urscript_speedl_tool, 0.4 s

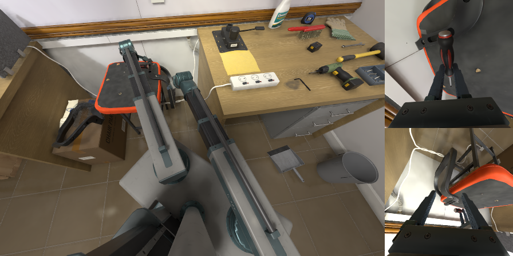R -118 621 612, -33 75 57, -84 3 -54, 66. L -396 649 831, -17 87 47, -10 46 -88, 20. Camera 1295, 0 89 45, 100 0 0

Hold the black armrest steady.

speedl(in_tool([-0.080, -0.002, 0.088, -0.24, 0.10, -0.29]), a=5) # right
rq_move(45) # right
speedl(in_tool([0.064, -0.028, -0.083, 0.54, 0.54, -0.90]), a=5) # left
rq_move(255) # left
